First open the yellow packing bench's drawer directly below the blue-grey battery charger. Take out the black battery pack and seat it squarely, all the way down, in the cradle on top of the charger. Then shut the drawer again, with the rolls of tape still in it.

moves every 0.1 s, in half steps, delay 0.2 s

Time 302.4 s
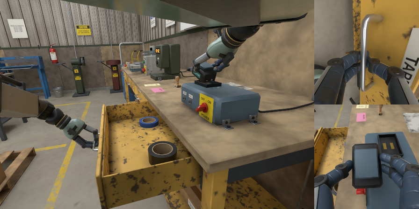C519 R543518399478559577596500528048t500467645i512532646m488532646e545483330 L431595409567572519569431520000t500499643i512497644m488497644e394540375

hold
hold
R498496498
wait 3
R508496520
R518498544
R531498570498500500500
R537498584496500498500
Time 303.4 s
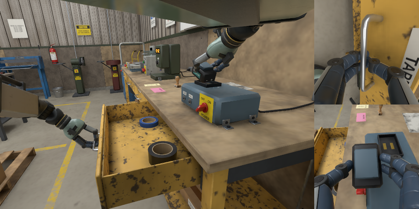C519 R544518401478559577596500528048t500467645i512532646m488532646e546483333 L431595409567572519569431520000t500499643i512497644m488497644e394540375

R541498592496502498500
R541498594496502498500
R539502590496502498500
R535508582
R527520560498500498500
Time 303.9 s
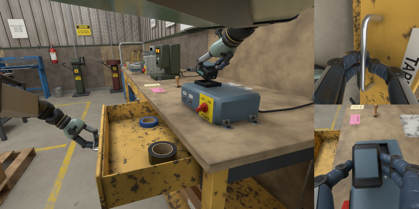C519 R552519419478562576596500527048t500467645i512532646m488532646e554482352 L431595409567572519569431520000t500499643i512497644m488497644e394540375

R518530536
R508536516
R502536504
R500530502
R498524502
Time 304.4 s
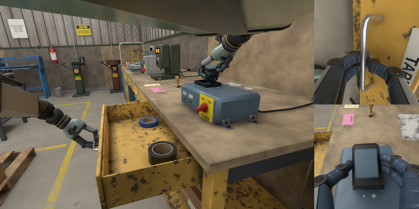C519 R556525429479563575596500528048t500467645i512532646m488532646e557487361 L431595409567572519569431520000t500499643i512497644m488497644e394540375

R498518504
R498516504
R498518504
R498518504
R500514502
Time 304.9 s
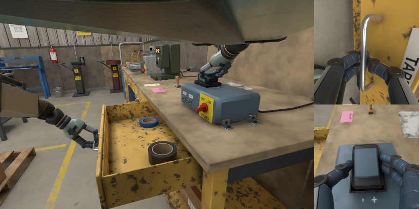C519 R556530431479563575596499527048t500467645i512532647m488532646e557491363 L431595409567572519569431520000t500499643i512497644m488497644e394540375

hold
hold
R500510500t500517496i500487497m500487497 L522496508t500492495i500507497m500507497
Rt500500501i500499500m500499500 L550496516t500506502i500497501m500497501
Rt500498500i500502500m500502500 L586496525t500518503i500485502m500485502
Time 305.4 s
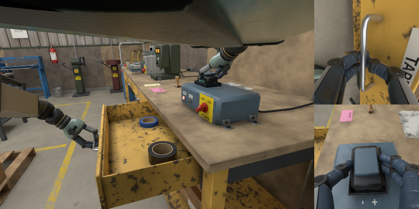C519 R556531431479563575596499527048t500467645i512532647m488532646e557492363 L431595409567572519569431519000t500499643i512497644m488497644e395540375

Rt500496500i500504500m500503500 L612496533t500521502i500479501m500479501
Rt500490500i500510500m500510501 L630496537t500526503i500481501m500482501
R502506500t500477499i500522499m500525500 L638496539t500526503i500492500m500492500
R502488498t500478500i500522500m500533500 L638496539t500522502i500499500m500499500
R504466496t500486500m500528499 L640498539t500518502
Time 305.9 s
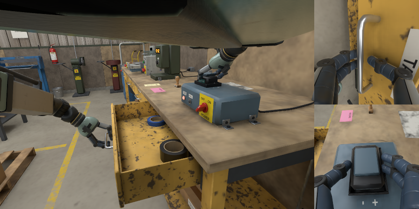C519 R555531431480563575596498527063t500458646i512540647m488536646e556492363 L449595414567572519570431519023t500516643i512476646m488476646e412540381

R508434480m500507499 L638496539
R512418460m500496500 L636496537t500510502
R516412446 L630496535t500507502
R517414440 L618496531t500506502
R514428446 L596498525t500504502
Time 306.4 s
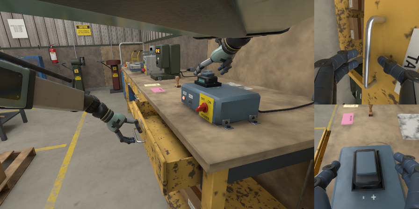C519 R557522427479563575596499527103t500440646i512559647m488561646e558482358 L477595422566572519570431520036t500530644i512477646m488477646e435540389

R512444458 L572498519t500502502
R508464474 L554498514t500501502
L546498512t500500501
L542500510t500499501
L536498510t500500501
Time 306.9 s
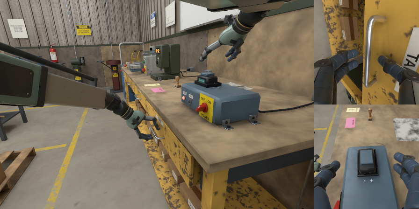C519 R559509418479563575596499527103t500440646i512559647m488560646e559473351 L495595427567572519569431520035t500528646i512477646m488477646e448541393

L512492502t500500501
L486480496
L460466488
L440452483t500501500
L424438479t500498499
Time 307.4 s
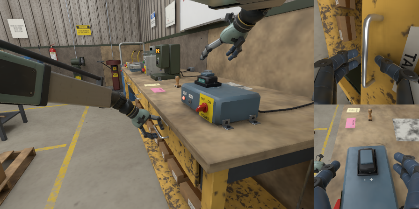C519 R559509418479563575596499527103t500440646i512559647m488560646e559473351 L497593428567572519569431519032t500526647i512477646m488477646e449539393

L416428475
L412422475
L414422475t500499499
L428434477
L444448483
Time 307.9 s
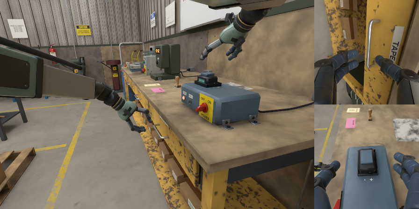C519 R559509418479563575596499527103t500440646i512559647m488560646e559473351 L481580423567572519569431519031t500525646i512477646m488477646e434526387

L466468490
hold
hold
hold
L500498498
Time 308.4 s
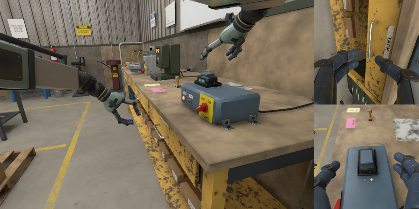C519 R559509418479563575596499527103t500440646i512559647m488560646e559473351 L471571421567572519569431519030t500524645i512477646m488477646e428520385

hold
hold
hold
hold
hold
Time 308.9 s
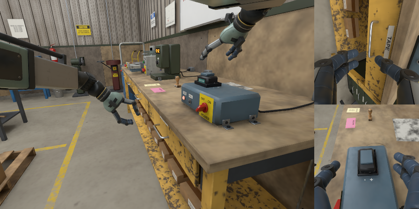C519 R559509418479563575596499527103t500440646i512559647m488560646e559473351 L471571420567572519569431519030t500524645i512477646m488477646e428520385

hold
hold
hold
hold
hold
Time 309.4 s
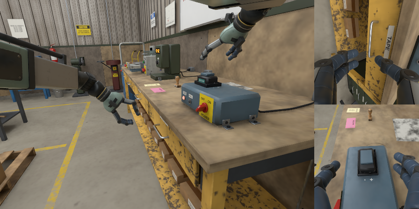C519 R559509418479563575596499527103t500440646i512559647m488560646e559473351 L471571420567572519569431519030t500524645i512477646m488477646e428520385

hold
hold
hold
hold
hold
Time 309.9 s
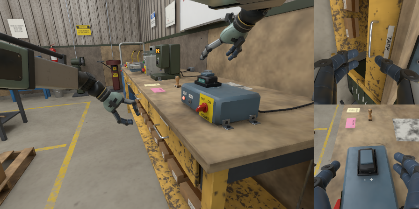C519 R559509418479563575596499527103t500440646i512559647m488560646e559473351 L471571420567572519569431519030t500524645i512477646m488477646e428520385

hold
hold
hold
hold
hold
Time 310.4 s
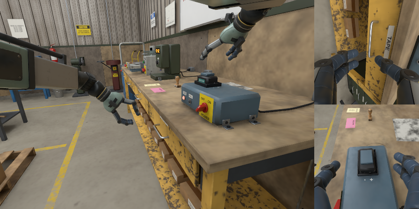C519 R559509418479563575596499527103t500440646i512559647m488560646e559473351 L471571420567572519569431519030t500524645i512477646m488477646e428520385

done
